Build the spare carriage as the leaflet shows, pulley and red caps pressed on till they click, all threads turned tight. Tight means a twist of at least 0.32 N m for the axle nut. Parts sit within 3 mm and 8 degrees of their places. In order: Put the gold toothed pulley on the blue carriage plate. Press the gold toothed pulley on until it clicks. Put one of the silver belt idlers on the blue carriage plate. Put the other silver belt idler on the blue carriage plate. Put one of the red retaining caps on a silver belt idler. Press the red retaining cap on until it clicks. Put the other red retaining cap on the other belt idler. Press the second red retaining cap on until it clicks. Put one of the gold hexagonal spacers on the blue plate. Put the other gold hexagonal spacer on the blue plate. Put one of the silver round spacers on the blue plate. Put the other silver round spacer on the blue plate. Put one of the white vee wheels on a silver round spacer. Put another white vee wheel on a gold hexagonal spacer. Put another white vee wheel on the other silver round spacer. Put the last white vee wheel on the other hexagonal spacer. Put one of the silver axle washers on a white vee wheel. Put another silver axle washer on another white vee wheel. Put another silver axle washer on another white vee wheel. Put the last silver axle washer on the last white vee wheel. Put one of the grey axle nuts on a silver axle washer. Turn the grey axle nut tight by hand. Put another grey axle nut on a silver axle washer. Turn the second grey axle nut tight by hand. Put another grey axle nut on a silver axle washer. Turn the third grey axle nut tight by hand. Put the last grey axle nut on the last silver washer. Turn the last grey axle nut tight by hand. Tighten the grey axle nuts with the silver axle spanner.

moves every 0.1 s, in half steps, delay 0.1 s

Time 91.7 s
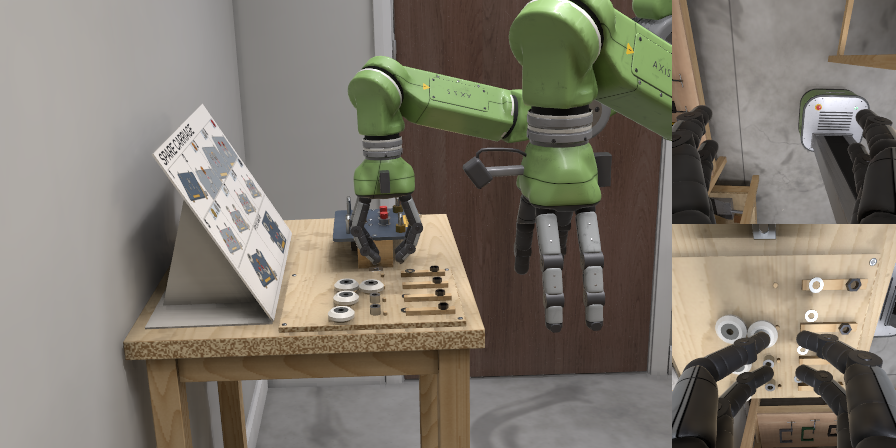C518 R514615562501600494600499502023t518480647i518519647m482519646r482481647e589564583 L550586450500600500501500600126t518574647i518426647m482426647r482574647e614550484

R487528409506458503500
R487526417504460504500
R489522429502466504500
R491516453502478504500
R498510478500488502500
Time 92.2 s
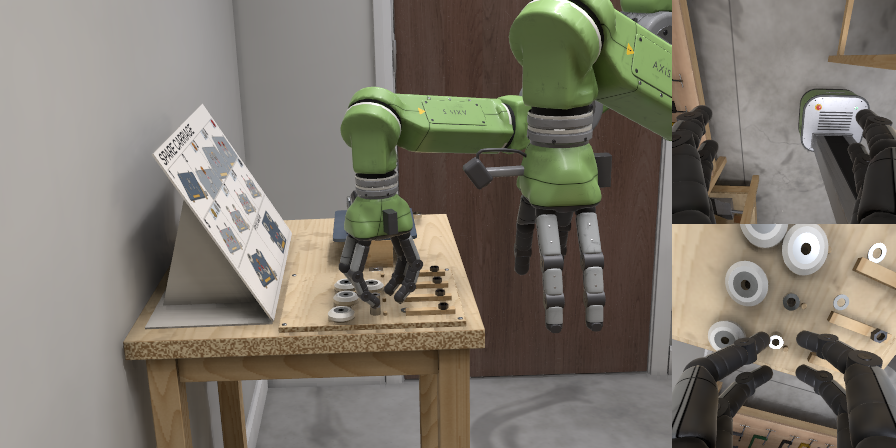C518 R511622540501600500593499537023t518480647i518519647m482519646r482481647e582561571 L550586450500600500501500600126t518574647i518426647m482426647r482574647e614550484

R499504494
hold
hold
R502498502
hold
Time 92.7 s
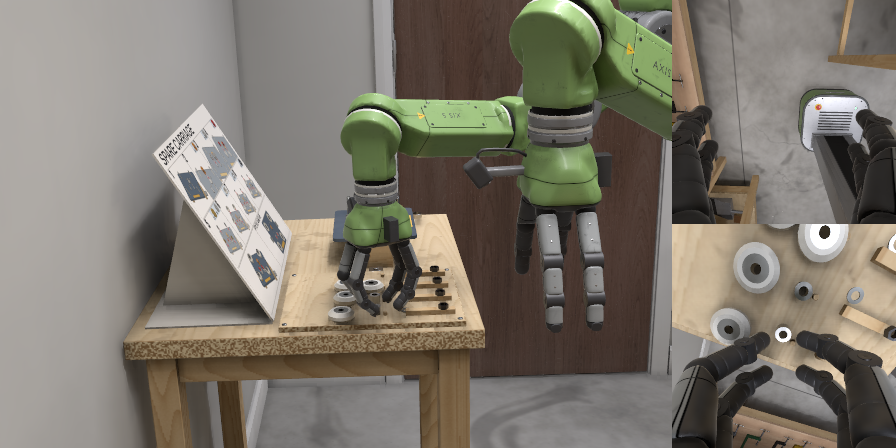C518 R510623538501600500592499540023t518480647i518519647m482519646r482481647e581561569 L550586450500600500501500600126t518574647i518426647m482426647r482574647e614550484

hold
R502502502
R502506504500500502500
R502510504
R502510502
R500510502
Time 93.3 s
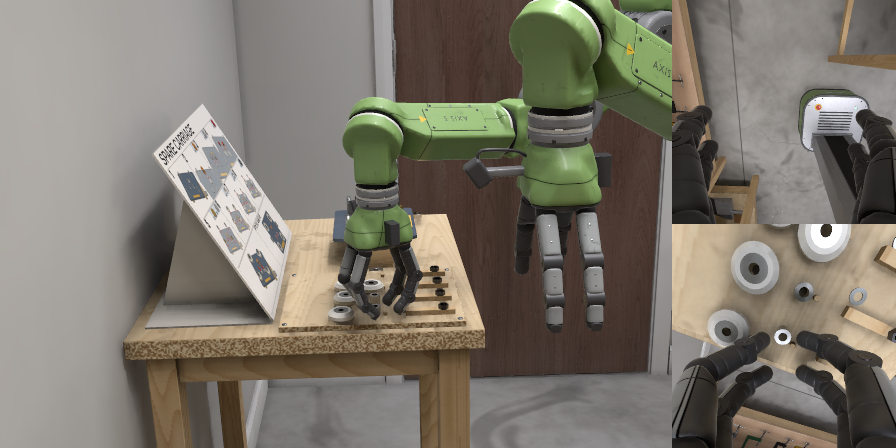C518 R510625539500600500592500540023t518480647i518519647m482519646r482481647e581562569 L550586450500600500501500600126t518574647i518426647m482426647r482574647e614550484

R502510502
R502506502
hold
R502500502
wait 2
Rt500505500i500495500m500496500r500504500
Rt500506500r500505500
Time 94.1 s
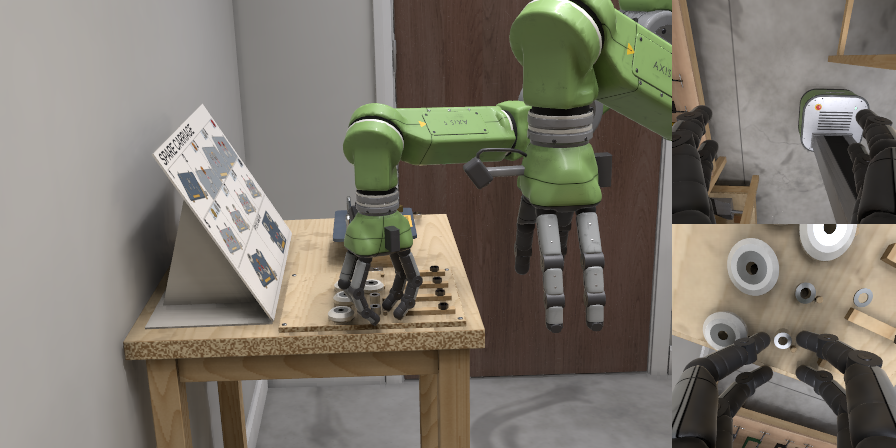C518 R510627539500600500592500539023t518480647i518519647m482519646r482481647e581562569 L550586450500600500501500600126t518574647i518426647m482426647r482574647e614550484

Rt500506500i500495500m500495500
Rt500506500i500495500m500495500r500505500
Ri500495500m500495500r500505500
Rt500503498i500496498m500498499r500503499
Rt500506497i500490496m500494497r500506497
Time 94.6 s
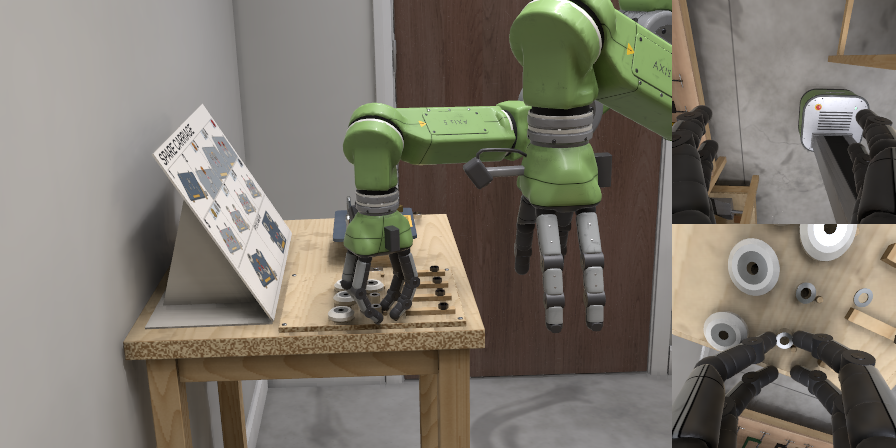C518 R510627539500600500592500539012t518487648i518515647m482513647r482487647e581562569 L550586450500600500501500600126t518574647i518426647m482426647r482574647e614550484

Rt500508495i500487494m500491495r500509495
Rt500509496
Ri500487495m500494498r500506498
R502496502t500509497
R500492504
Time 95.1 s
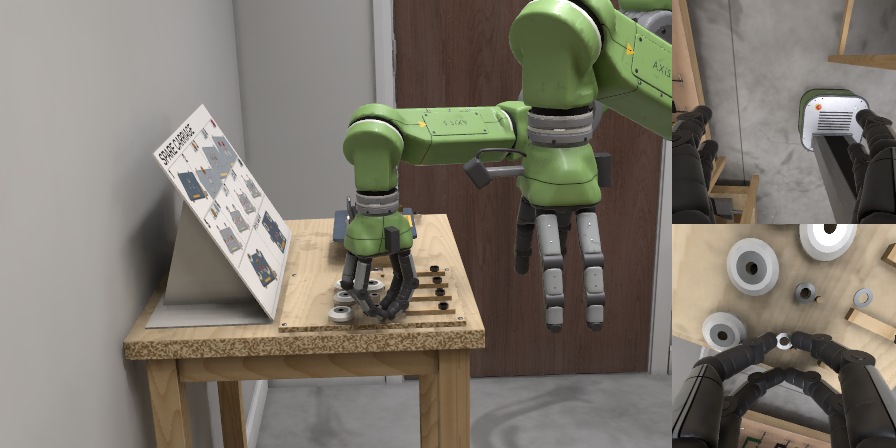C518 R510627539500600500592500539010t518488646i518514646m482506643r482494643e581562569 L550586450500600500501500600126t518574647i518426647m482426647r482574647e614550484

R499484514
R500476534500502500500
R500468558
R496460581500502500500
R496458595
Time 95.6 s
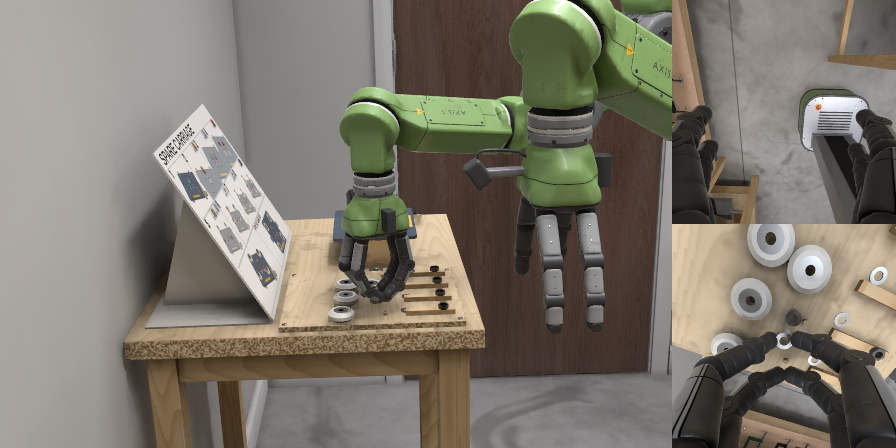C518 R509621547500600500592500539010t518488647i518514646m482506644r482494644e582562572 L550586450500600500501500600126t518574647i518426647m482426647r482574647e614550484

R496456601500504500500
R497454603
R495454603502502498500
R494458601502502498500
R494462601
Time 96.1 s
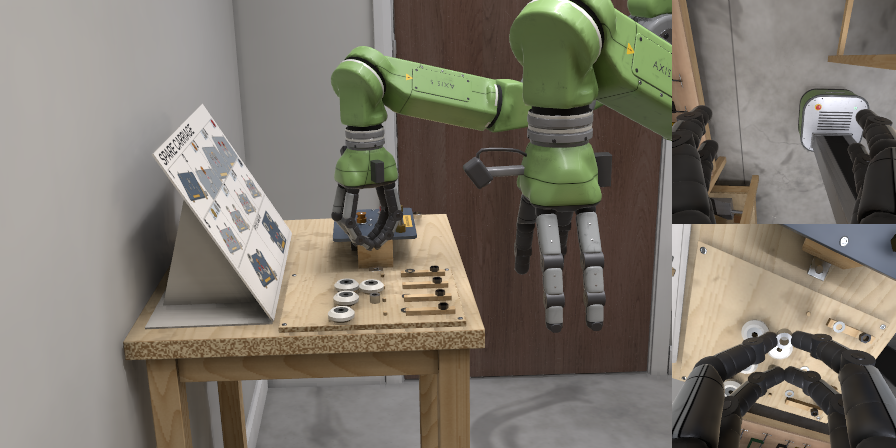C518 R507610573500600499593501536010t518488647i518514646m482506644r482494644e583560583 L550586450500600500501500600126t518574647i518426647m482426647r482574647e614550484

R496468601502504500500
R496476601
R496486601502504500500
R494494601
R494500599500502500500
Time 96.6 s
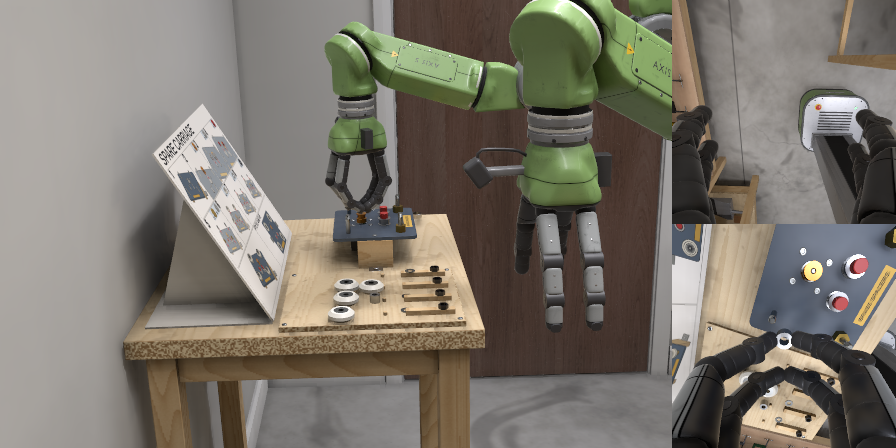C518 R505604600500600500594500533010t518488647i518514646m482506644r482494644e581556593 L550586450500600500501500600126t518574647i518426647m482426647r482574647e614550484

R494504599500502500500
R496504597502504500500
R497502587
R499502568
R500500542
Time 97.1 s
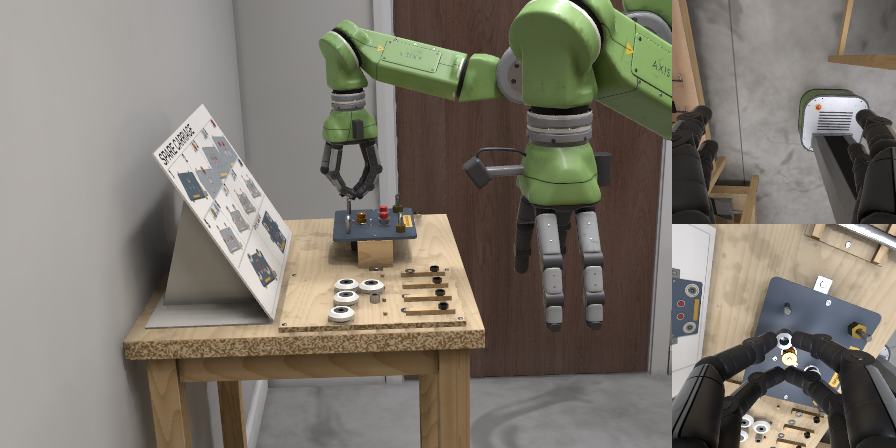C518 R503605625500600500595500531010t518488647i518514646m482506644r482494644e577553603 L550586450500600500501500600126t518574647i518426647m482426647r482574647e614550484

R502500520
hold
hold
hold
hold
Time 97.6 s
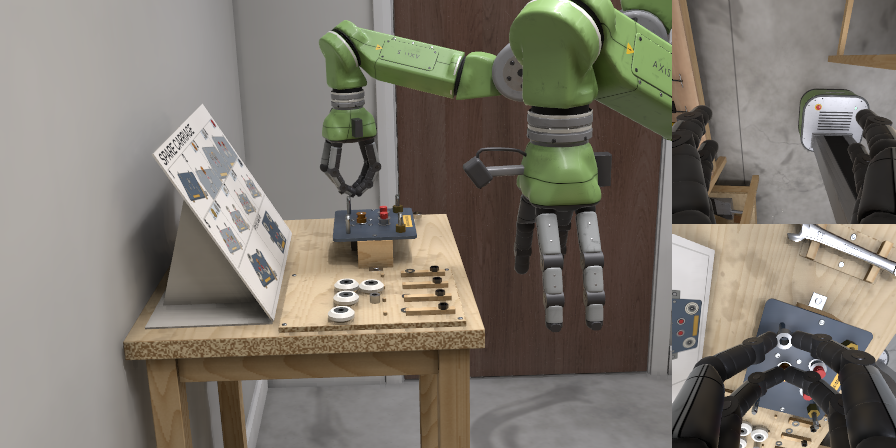C518 R503605629500600500595500531010t518488647i518514646m482506644r482494644e576552606 L550586450500600500501500600126t518574647i518426647m482426647r482574647e614550484

hold
R500498498
hold
R500502498
R500508498
R500510498
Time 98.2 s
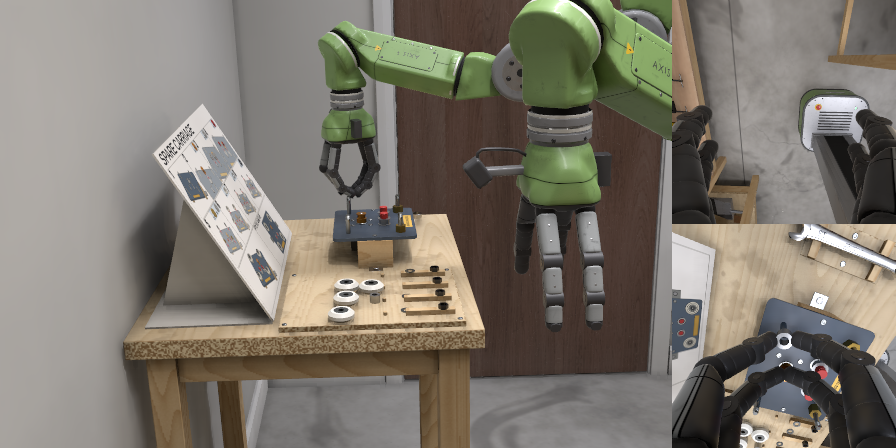C518 R502606628500600500595500531010t518488647i518514646m482506644r482494644e576552606 L550586450500600500501500600126t518574647i518426647m482426647r482574647e614550484

R502510500
R502510500
R502510500
R502508500
R502510500
